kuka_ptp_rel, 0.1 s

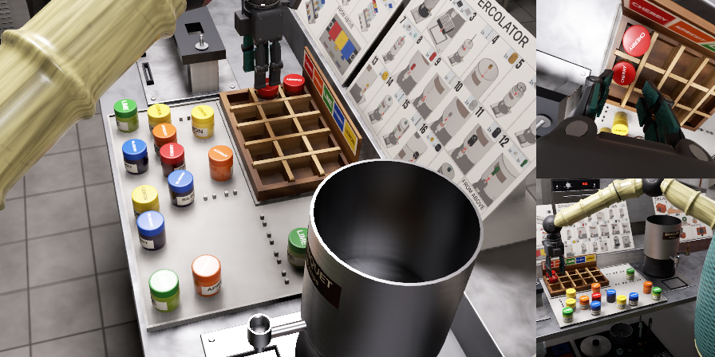R joints 114 -10 37 61 -35 -61 60, 876 179 111, 1 0 -100, -27 -96 0, 50. Torso joints 599. Camera 232 -666 842, 45 56 -69, 80 -60 2

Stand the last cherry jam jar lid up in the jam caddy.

PTP_REL {A1 1.27, A2 0.99, A3 0.56, A4 3.61, A5 -1.07, A6 1.52, A7 -2.31}
